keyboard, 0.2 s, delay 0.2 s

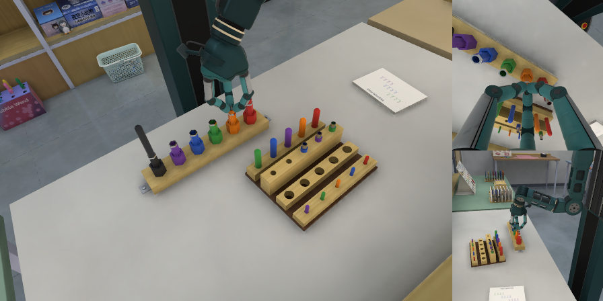R -42 440 497, 0 100 -1, 82 0 57, 4, tips 0 -10 152, 6 3 150, -12 7 152. Camera 546, -9 77 64, 99 11 0

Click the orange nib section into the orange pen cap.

> r1 z6 thumb 0 -2 0 index 2 1 0 middle -1 2 0
